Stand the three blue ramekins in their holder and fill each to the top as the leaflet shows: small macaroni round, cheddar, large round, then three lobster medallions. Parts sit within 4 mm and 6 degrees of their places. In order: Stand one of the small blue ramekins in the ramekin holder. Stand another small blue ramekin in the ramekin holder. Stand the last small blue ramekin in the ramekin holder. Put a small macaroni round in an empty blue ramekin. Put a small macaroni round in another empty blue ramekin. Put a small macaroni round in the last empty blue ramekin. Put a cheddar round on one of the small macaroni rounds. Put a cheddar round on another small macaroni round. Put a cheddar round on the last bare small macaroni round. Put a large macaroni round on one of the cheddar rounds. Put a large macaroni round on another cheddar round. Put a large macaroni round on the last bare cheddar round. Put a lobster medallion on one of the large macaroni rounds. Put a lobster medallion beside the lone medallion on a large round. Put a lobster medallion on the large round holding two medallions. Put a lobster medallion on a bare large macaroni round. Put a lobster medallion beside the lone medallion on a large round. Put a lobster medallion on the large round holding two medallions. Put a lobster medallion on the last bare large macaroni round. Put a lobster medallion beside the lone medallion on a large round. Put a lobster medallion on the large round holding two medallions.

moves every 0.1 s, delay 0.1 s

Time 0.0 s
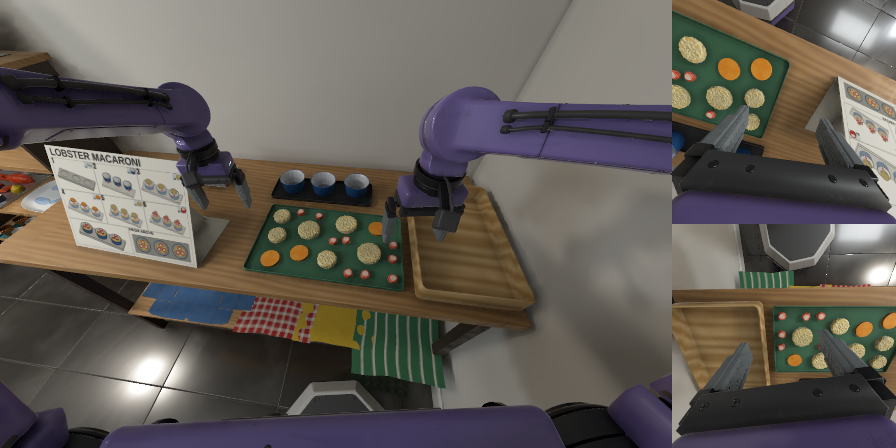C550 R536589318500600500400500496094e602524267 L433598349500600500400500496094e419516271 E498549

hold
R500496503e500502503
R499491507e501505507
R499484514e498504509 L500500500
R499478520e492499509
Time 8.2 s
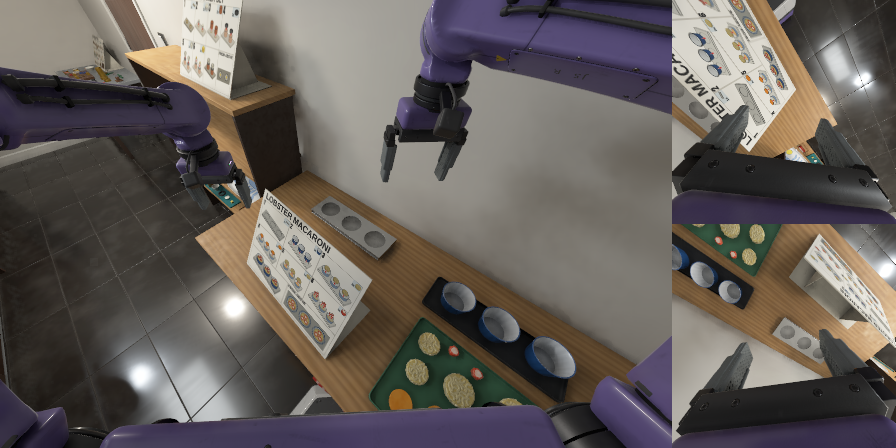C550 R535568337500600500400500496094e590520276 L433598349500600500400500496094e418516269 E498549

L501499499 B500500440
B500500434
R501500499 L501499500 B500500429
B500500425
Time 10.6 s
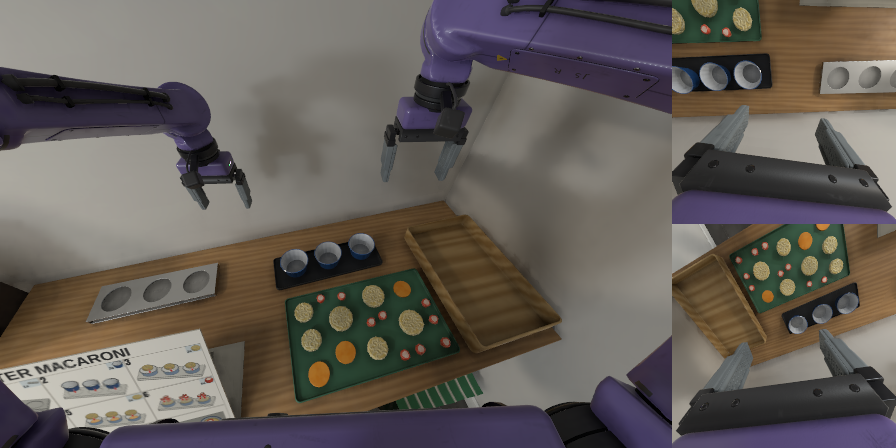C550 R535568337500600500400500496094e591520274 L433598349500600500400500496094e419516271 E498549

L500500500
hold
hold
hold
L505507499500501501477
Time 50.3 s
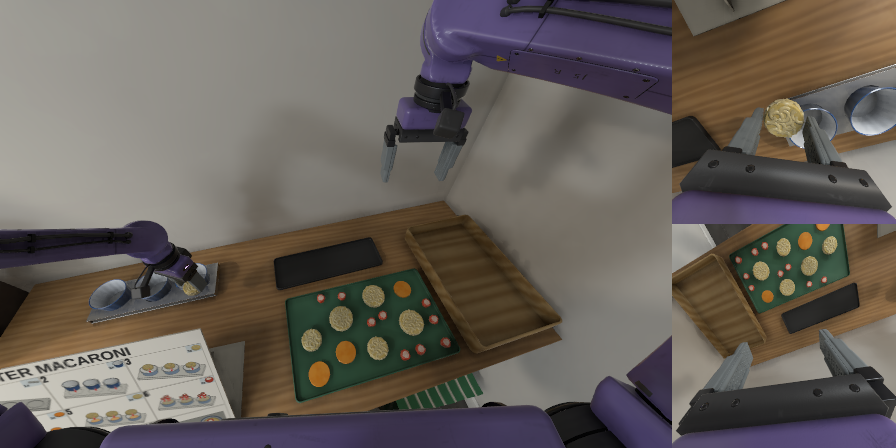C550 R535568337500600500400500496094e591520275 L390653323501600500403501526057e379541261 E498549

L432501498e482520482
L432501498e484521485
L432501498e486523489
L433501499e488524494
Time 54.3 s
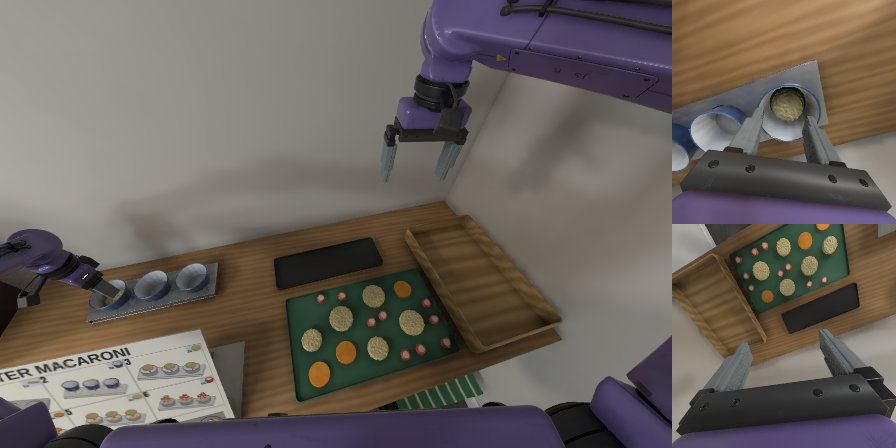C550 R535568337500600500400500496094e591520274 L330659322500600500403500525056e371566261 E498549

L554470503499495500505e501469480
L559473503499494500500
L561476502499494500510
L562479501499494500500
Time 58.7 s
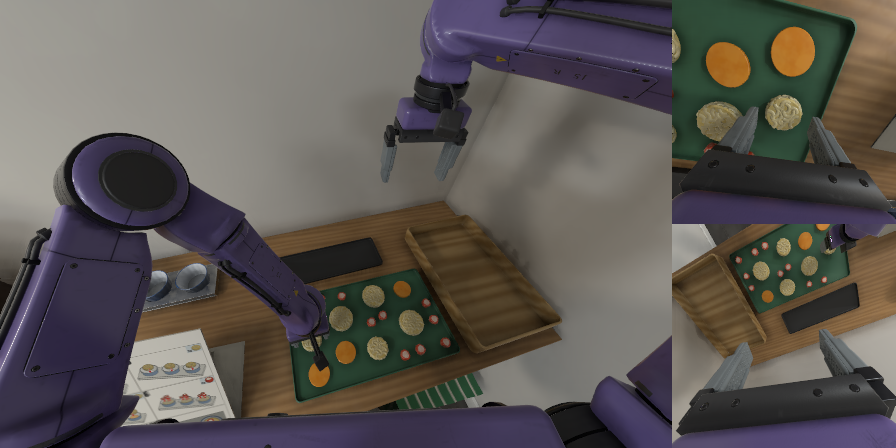C550 R535568337500600500400500496094e591520274 L482670292500600500403500474071e444540296 E498549

L501510500
L500507500
L500504500
L499502500
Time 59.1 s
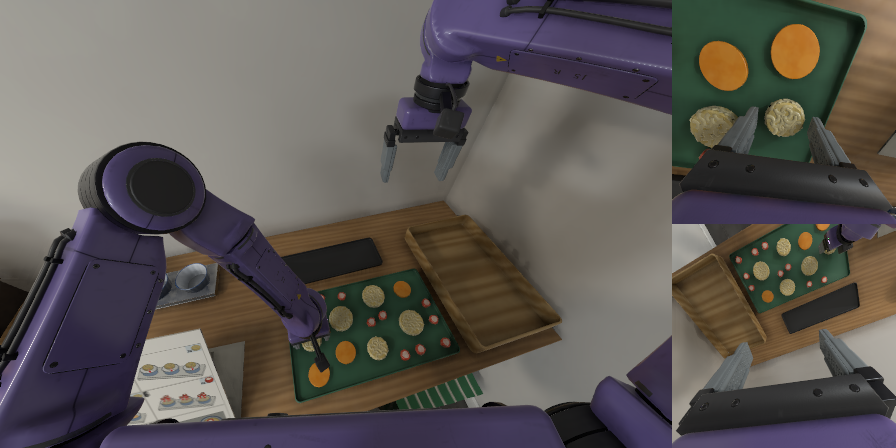C550 R535568337500600500400500496094e591520274 L482674292500600500403500474071e447543298 E498549

hold
hold
hold
L501500500500500500480
hold
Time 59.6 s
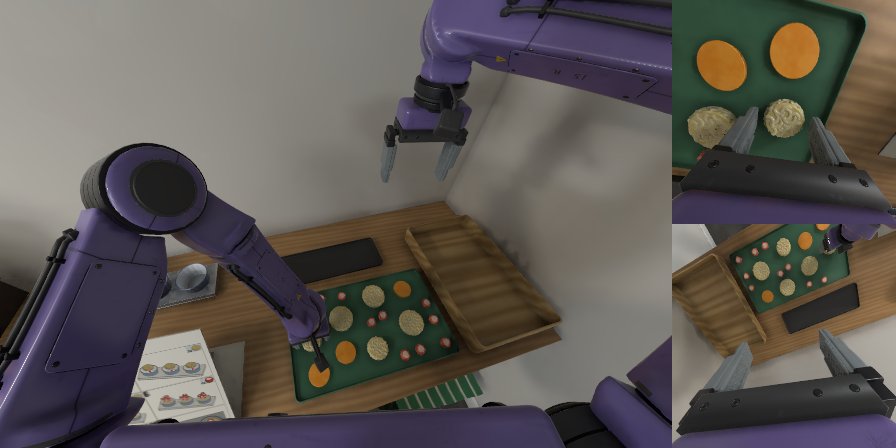C550 R535568337500600500400500496094e591520274 L482674292500600500403500474071e447543298 E498549

hold
hold
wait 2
L500490500
L499480500
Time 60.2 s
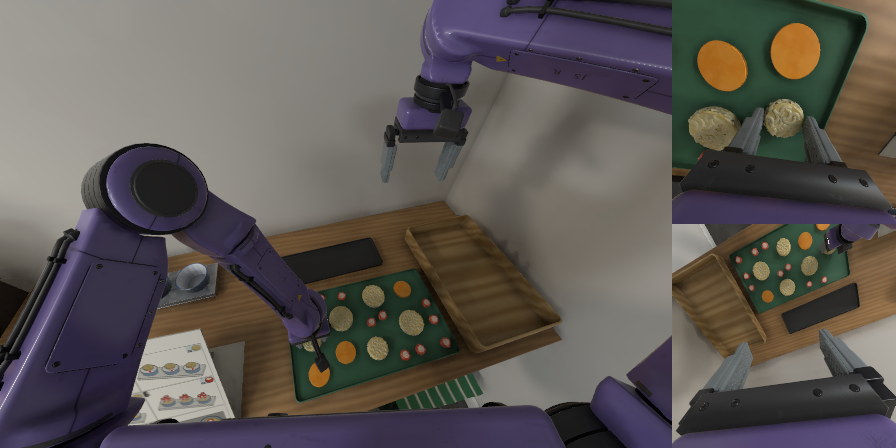C550 R535568337500600500400500496094e591520274 L482673292500600500403500474056e447542297 E498549

L494466503e471477489
L487459507e457475486
L473461516e443479484
L459469524e437486483
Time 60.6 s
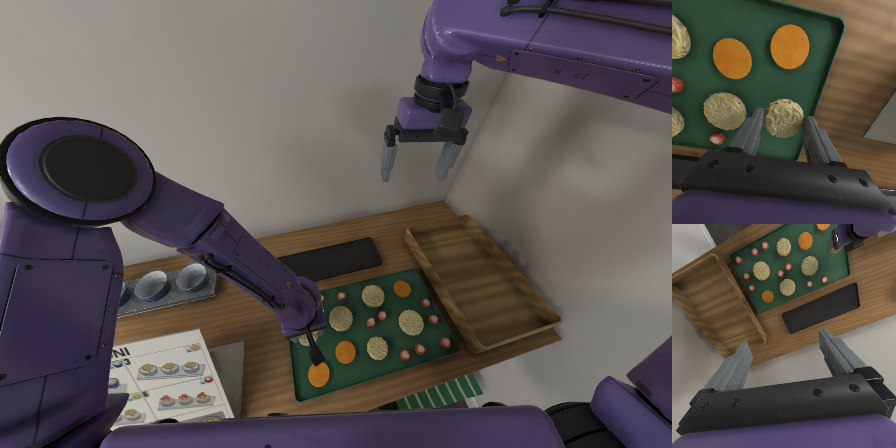C550 R535568337500600500400500496094e590520275 L478659295500600501403500474056e433533293 E498549

L449481529e436495483
L445490531e440502483
L443496532
L442499532
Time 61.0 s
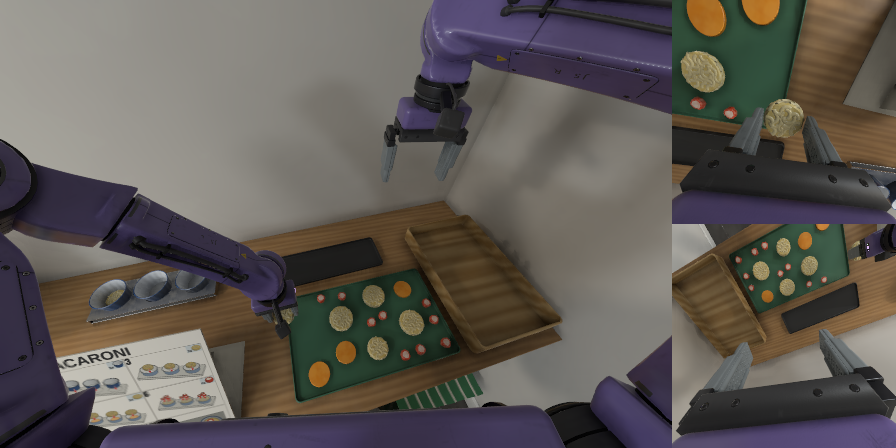C550 R535568337500600500400500496094e591520274 L462654304501600500403501474056e415532288 E498549

L441500530e453513480
L440500528
L438500525
L436500521e463515474
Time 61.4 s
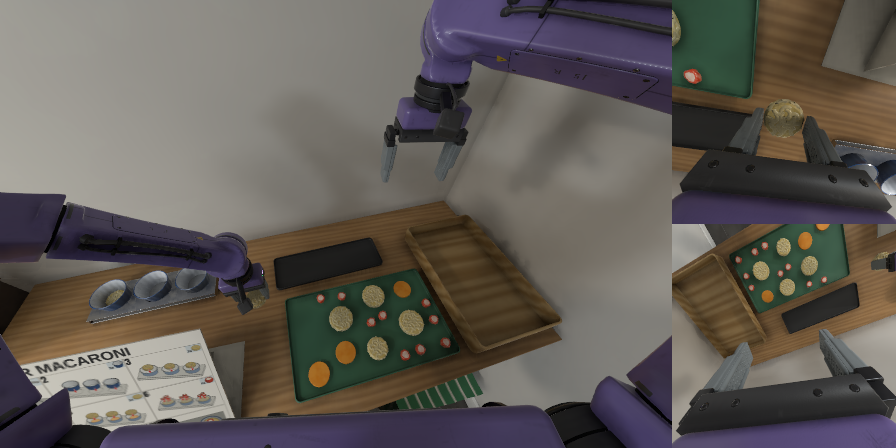C550 R535568337500600500400500496094e591521274 L440654315501600500403501474056e397537280 E498549

L435500515e464516470
L434500509e466516468
L434500507e471516469
L434500507e475517471
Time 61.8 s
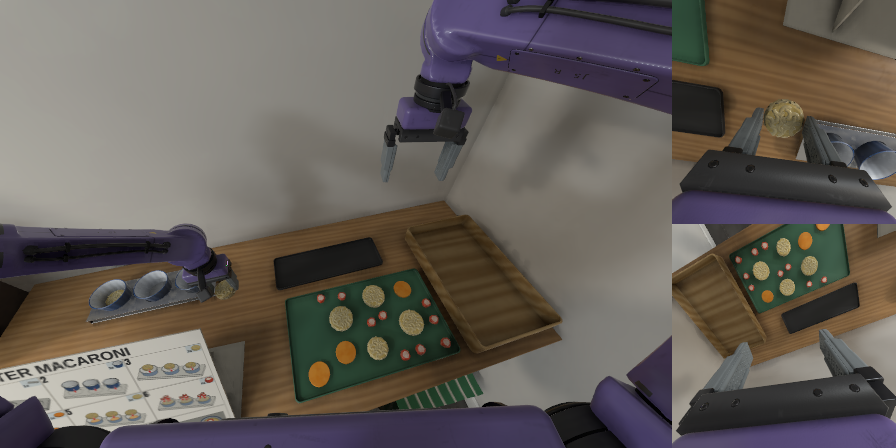C550 R535568337500600500400500496094e591521274 L416654321501600501403501474056e383542269 E498549

L433501507499500501500e479518475
L433501508e482518478
L433501508e485518482
L434501509e488518486
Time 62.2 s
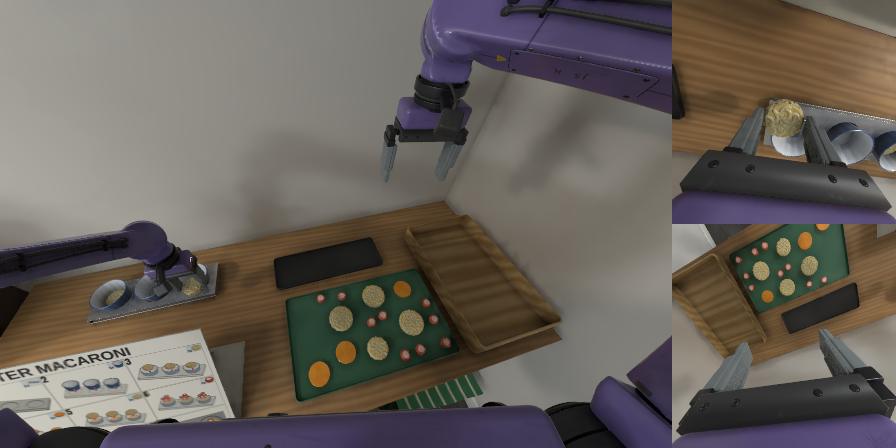C550 R535568337500600500400500496094e591520274 L389654324501600500403501474056e373551257 E498549

L434502508e491518491
L435503508e494516497
L441504507e496515502
L449506506e498513506
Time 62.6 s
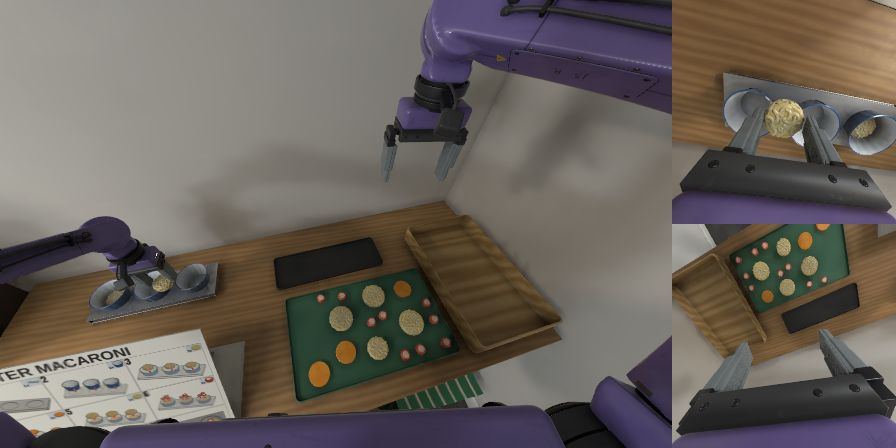C550 R535568337500600500400500496094e591520274 L366655327501600500403501474056e370557255 E498549

L462508505
L474509503
L487506502
hold
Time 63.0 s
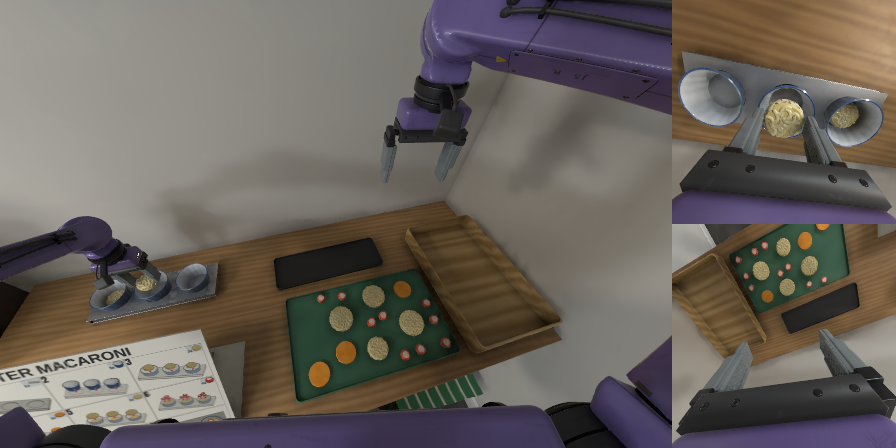C550 R535568337500600500400500496094e591520274 L355658329500600500403500474056e371561258 E498549

hold
hold
L500504500
L499510501
L499514501
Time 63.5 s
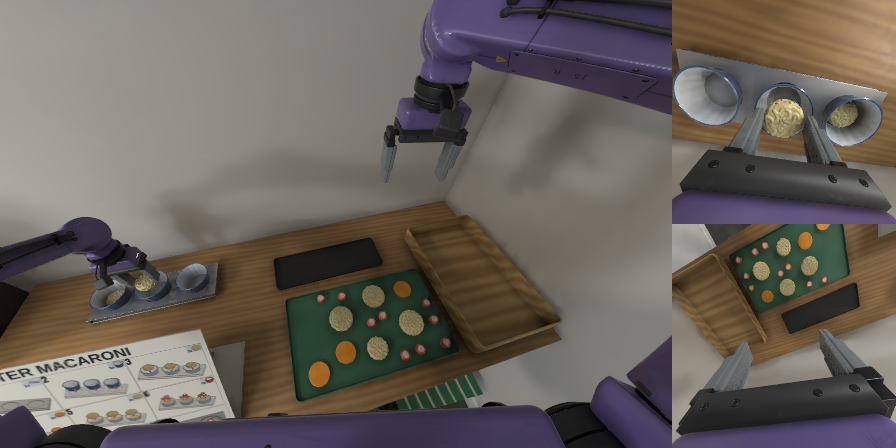C550 R535568337500600500400500496094e591521275 L355659329500600500403500474056e371561259 E498549

L500515501
L501514501
L500512501
L500509500
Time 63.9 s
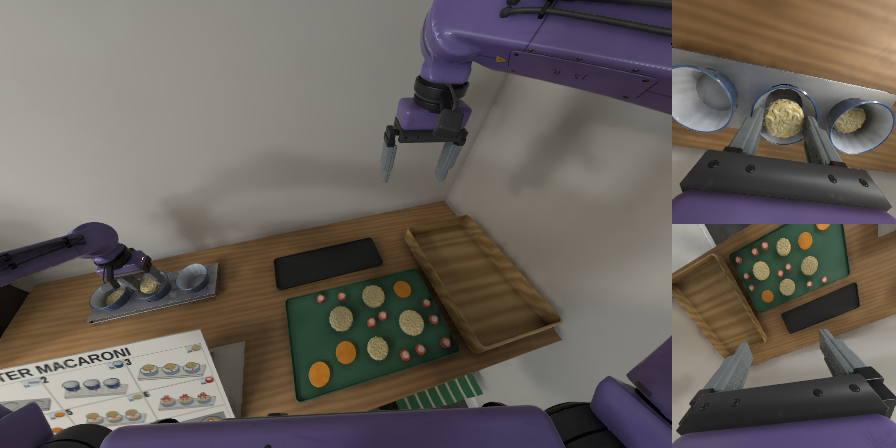C550 R535568337500600500400500496094e591520274 L355664329500600500403500474056e371562261 E498549

L500507500
hold
L500502500500500500510
L500500500500500500506
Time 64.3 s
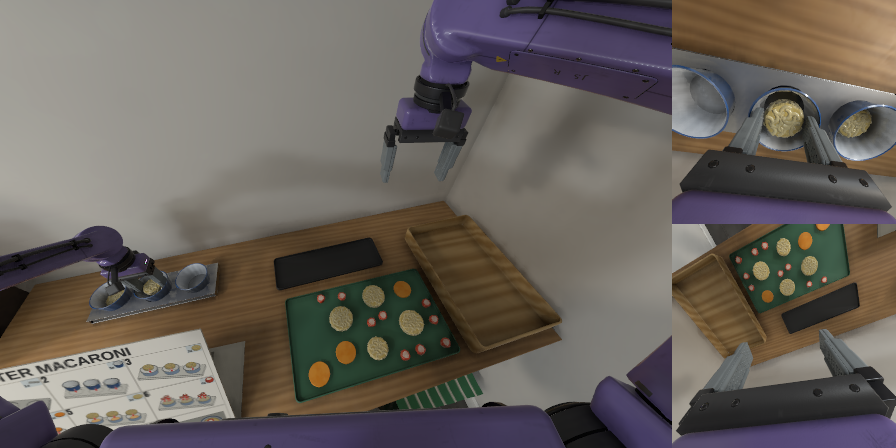C550 R535568337500600500400500496094e591521274 L355667329500600500403500474057e372564263 E498549

hold
hold
L500500499500500500493
hold
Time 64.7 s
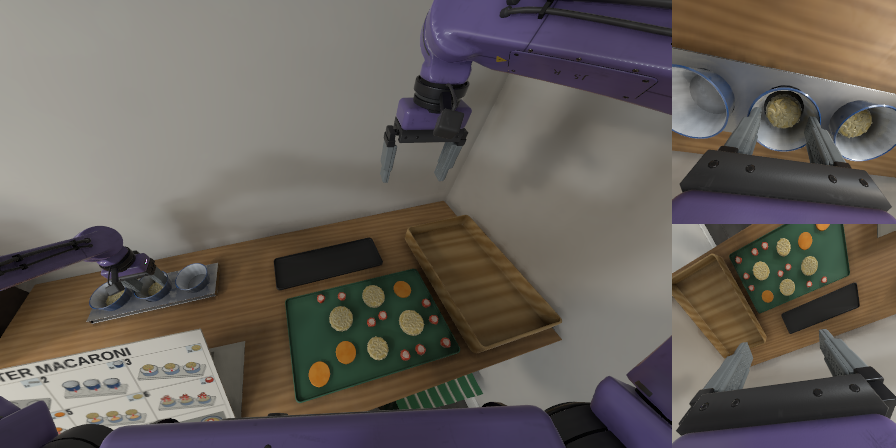C550 R535568337500600500400500496094e591521274 L355667330500600500403500474055e372564263 E498549

hold
hold
L501491500
L504481500
L516473499e496490485
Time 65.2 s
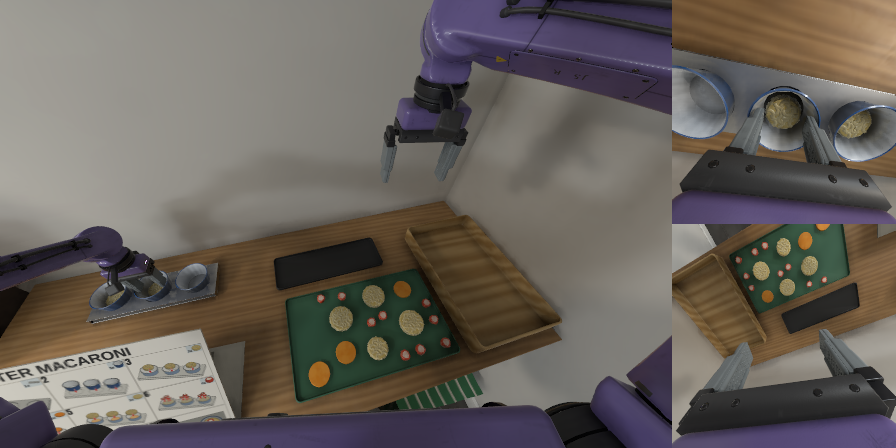C550 R535568337500600500400500496094e591521274 L355666329500600500403500474055e372563262 E498549

L531471497e497486483
L545472496500501500500e499483485
L555475495500502500505e503478491
L560479495e506478497
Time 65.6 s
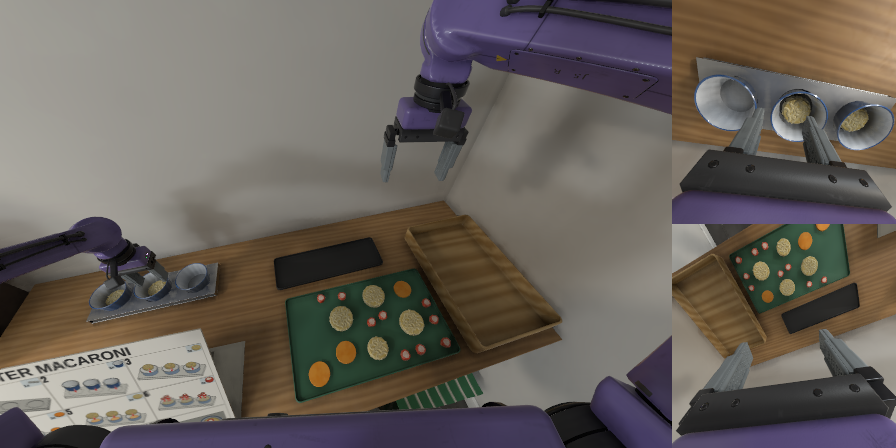C550 R535568337500600500400500496094e591520275 L367654329500600501403500475055e371556256 E498549

L562482494499502500506e509477502
L563483494e511477507
L560485493499502499500e511480508
L542490495e501498502
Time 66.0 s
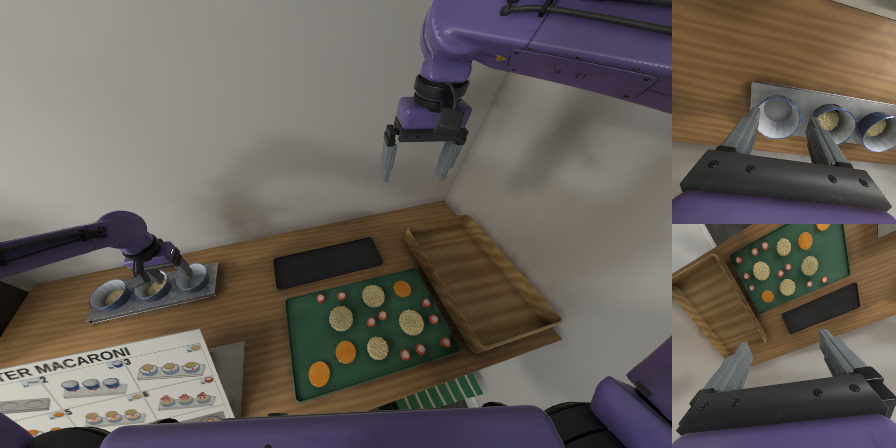C550 R535568337500600500400500496094e591520274 L387648327499600500403499477065e373549256 E498549

Le490519493
Le484533489
Le485535488
L499501500e488532490
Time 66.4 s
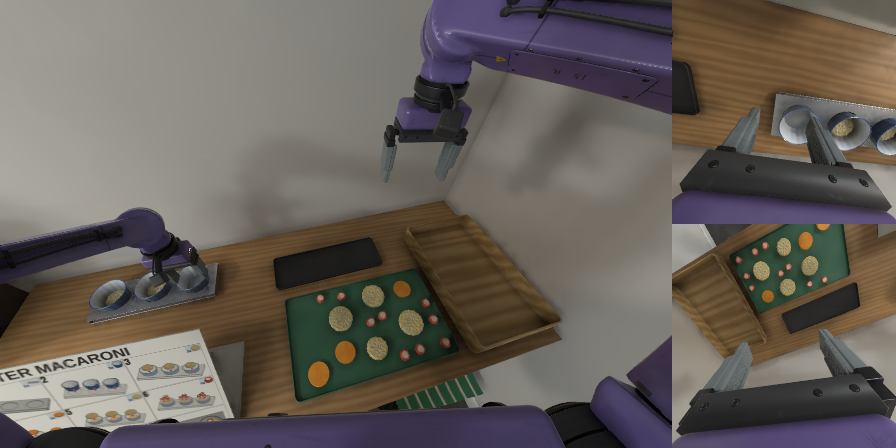C550 R535568337500600500400500496094e590520274 L397646326500600500402500478065e371553255 E498549

Le490530490
Le493525493
Le495524495
Le496519495
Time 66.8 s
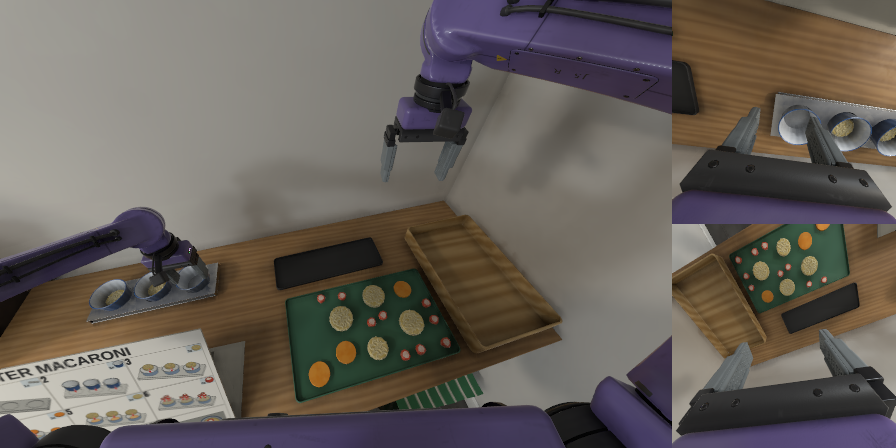C550 R535568337500600500400500496094e591520274 L397646326500600500402500478065e368564252 E498549

L511498498500500500505
L533493495501501500500e502500507
L553489492e506491516
L563488490500502500500e509487523
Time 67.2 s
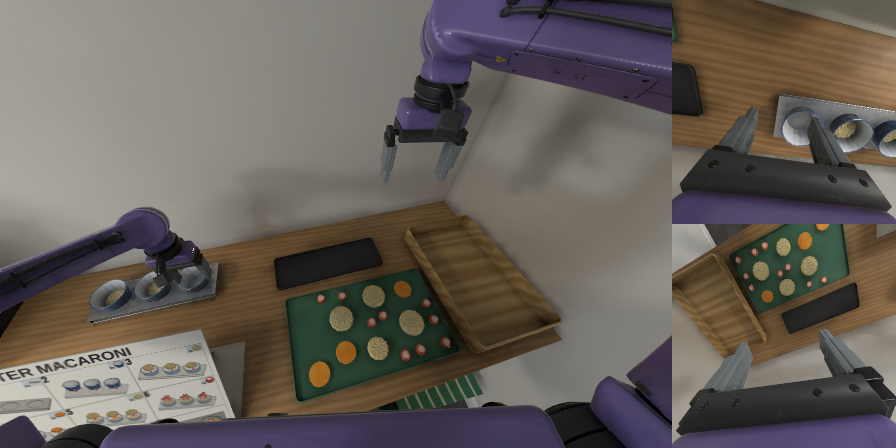C550 R535568337500600500400500496094e591521274 L405645325500600500402500479070e368568253 E498549

L564489488500502500500e512483527
L563491486500502500500e514482529
L562494483500502499500
L561496481
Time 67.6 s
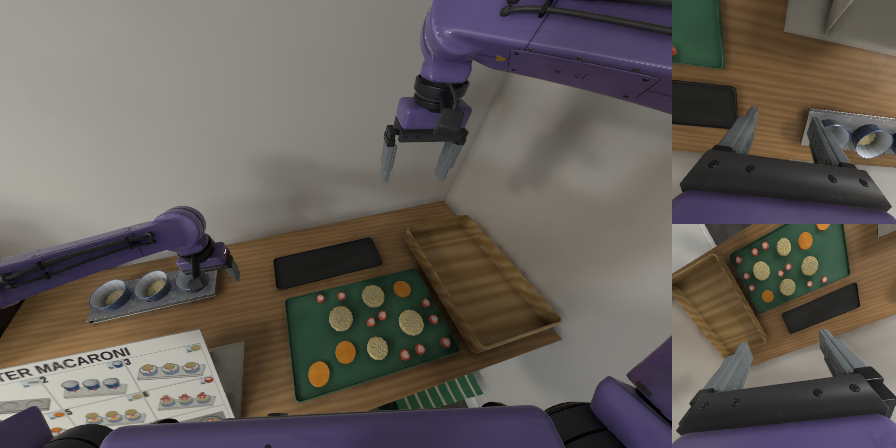C550 R535568337500600500400500496094e590520274 L425641321499600500402499480070e371563261 E498549

L562498479499502499500
L562500477e529483537
L562504477500502499500e534486538
L561506477500502499500e539489539
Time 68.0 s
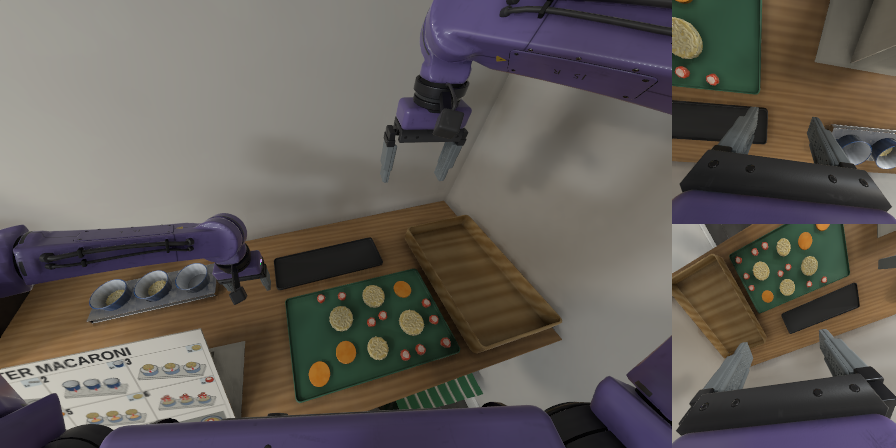C550 R535568337500600500400500496094e591521275 L450640312499600500401499483070e384554278 E498549

L560508478500502499500e544490539
L560509478500502499500e549493538
L561511479500502499500e555496536
L562512479500502499500e559500533
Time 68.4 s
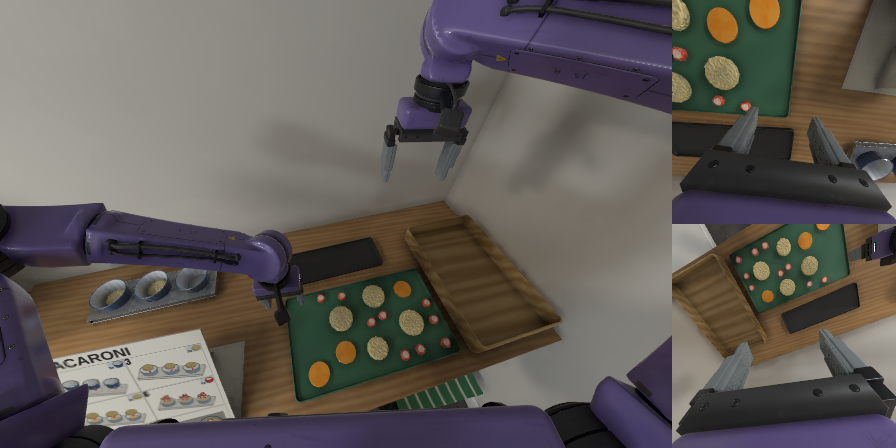C550 R535568337500600500400500496094e591520274 L473643304499600500401499485070e402551292 E498549

L562513480500502499500e561504529
L561514480500502499500e562507524
L560516481e562511519
L560517481500502499500e564512513
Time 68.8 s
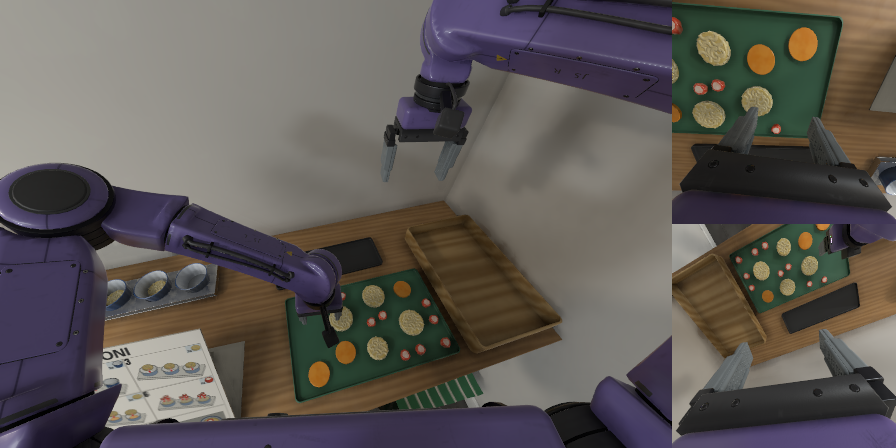C550 R535568337500600500400500496094e591520274 L492648297499600500401499488070e420552300 E498549

L559520481e563516508
L558523482500502499500e561520504
L551527484e551529502
L542529487e541532500
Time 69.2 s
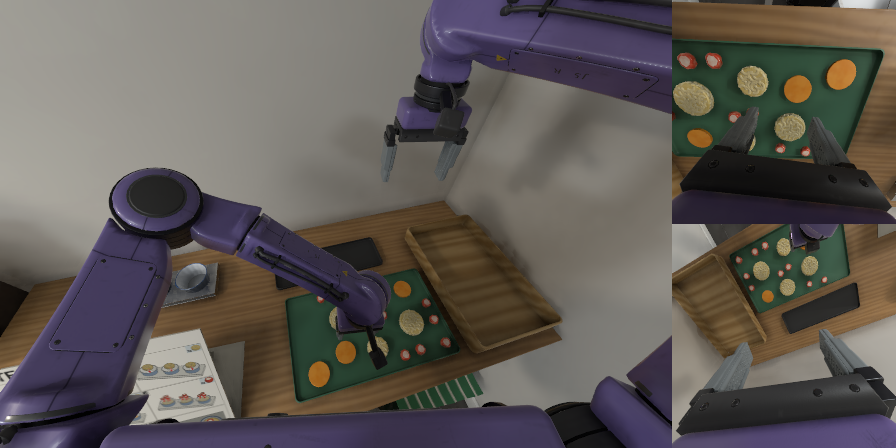C550 R535568337500600500400500496094e591520274 L517656289499600499401499490070e448560304 E498549

L529529492501501499500e529530499
L516526496e517521499
L506519499e510514499
L501511500e502505500
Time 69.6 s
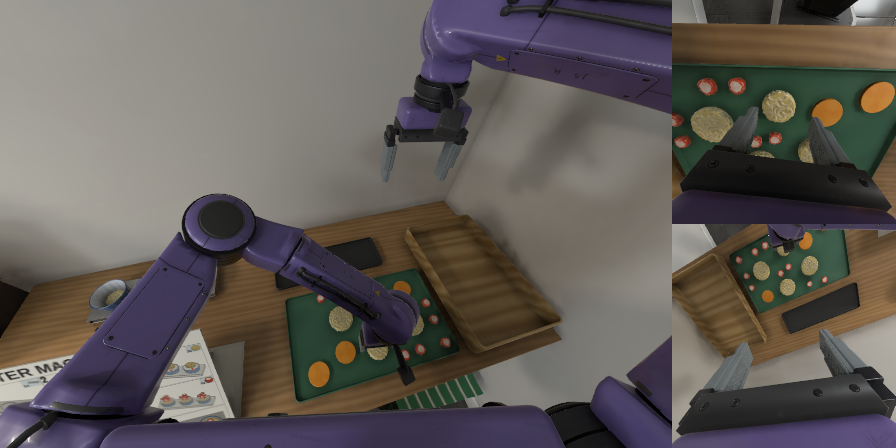C550 R535568337500600500400500496094e591520274 L526665286499600500400499491070e456568303 E498549

L500503501500500499500e500501500
hold
L500500501
hold
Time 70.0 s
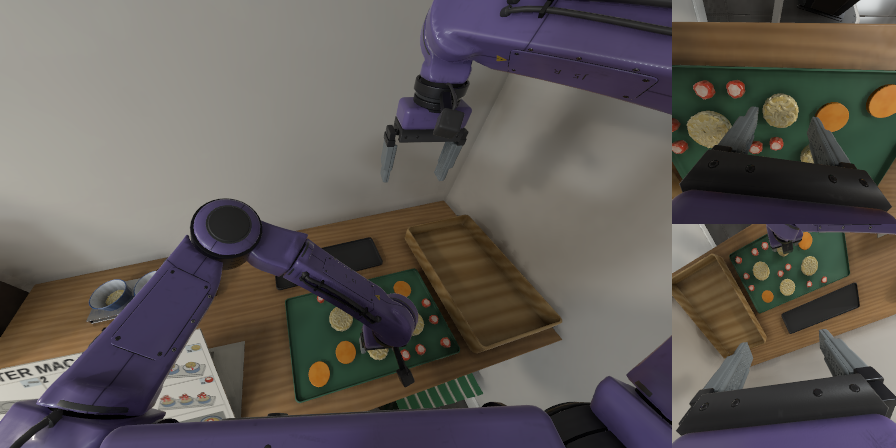C550 R535568337500600500400500496094e591520274 L527668286500600500400500491070e457569303 E498549

L501502500
L502507500
L503511500
L503513501
L503511501
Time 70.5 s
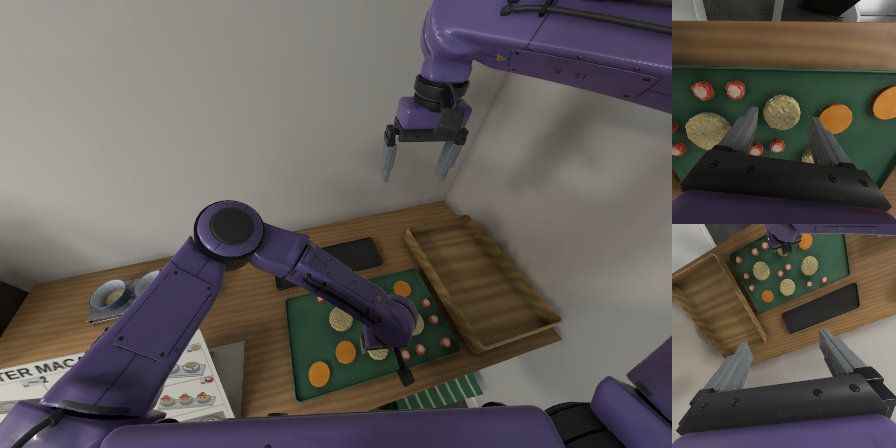C550 R535568337500600500400500496094e591520274 L528670286500600500400500491070e458571303 E498549

L501509500
L500506500
hold
L500501500
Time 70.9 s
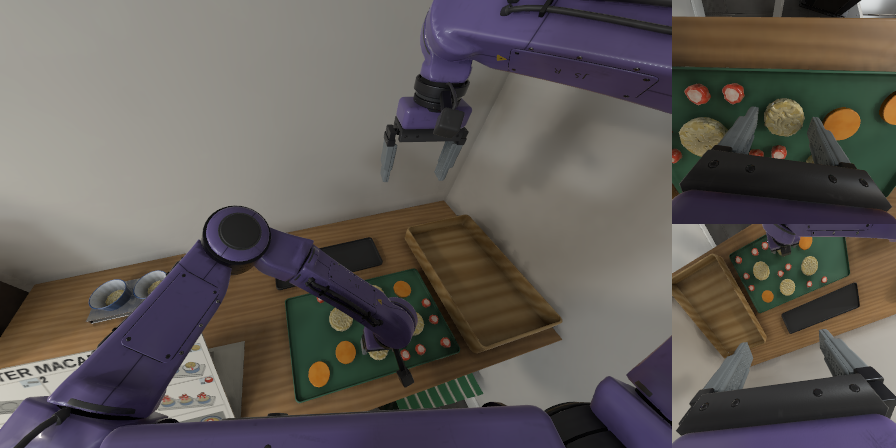C550 R535568337500600500400500496094e591520274 L528674287500600500400500491070e460573303 E498549

hold
L500500500500500500480
hold
hold
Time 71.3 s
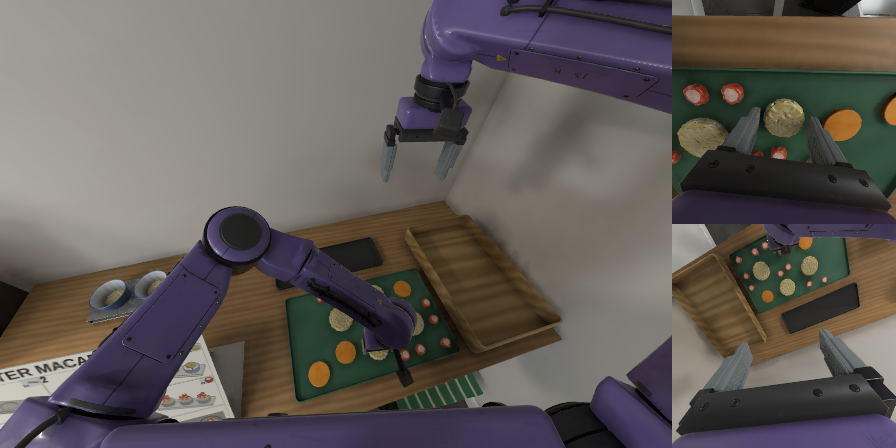C550 R535568337500600500400500496094e591520274 L528674287500600500400500491057e460573303 E498549

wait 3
L500491499
L499480500e495490501
L495467502e488481502
L487461504e479475503
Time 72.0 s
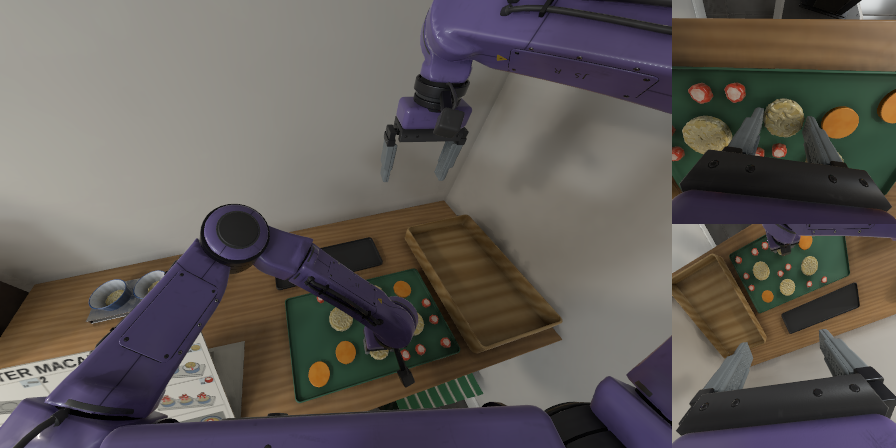C550 R535568337500600500400500496094e591520274 L528671286500600500400500491057e459571303 E498549

L472462509e466473504
L458469514e453475504
L447479518e445481502
L442488520e441486499
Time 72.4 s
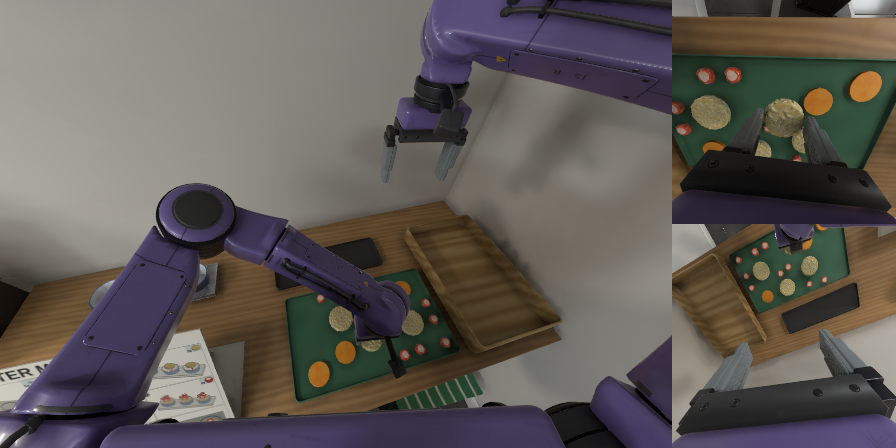C550 R535568337500600500400500496094e591521275 L517656290501600500400501491057e441560305 E498549

L439495520e440491495
L439498520e440494491
L439500520e440497487
L439500521e441499482
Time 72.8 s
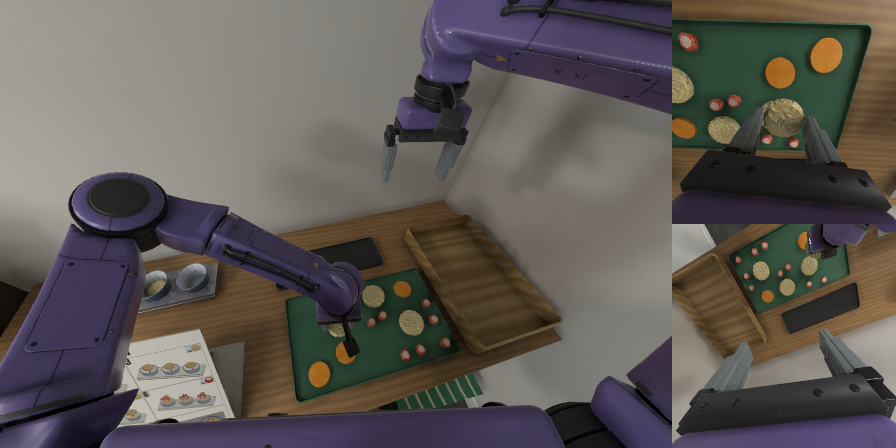C550 R535568337500600500400500496094e591520274 L495654298501600500400501491057e419558302 E498549

L439500520e444502478
L439501520e444502473
L439501520e448504470
L439501520e452506467
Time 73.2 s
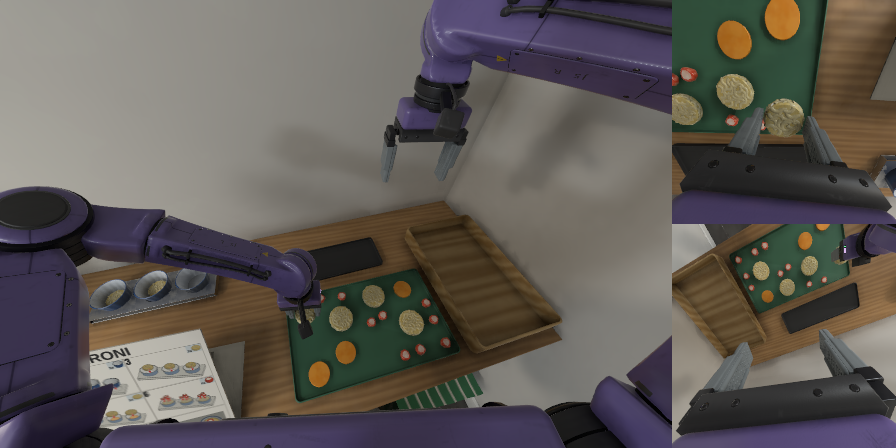C550 R535568337500600500400500496094e591520274 L476654305501600500400501491057e403558295 E498549

L439501520e454508464
L439501520e460508463
L439501521e465509463
L439501521e469510463
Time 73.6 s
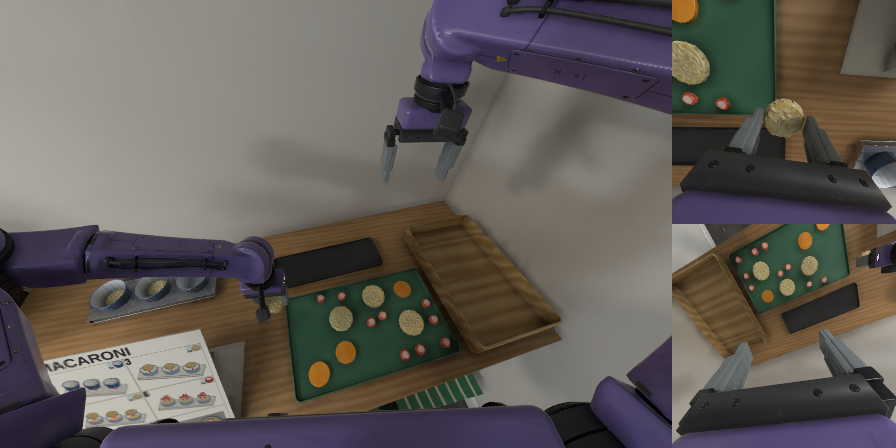C550 R535568337500600500400500496094e591521274 L454654312501600500400501491057e385561282 E498549

L439500520e474511465
L439500520e478511467
L439501520e483511472
L439501520e487510476
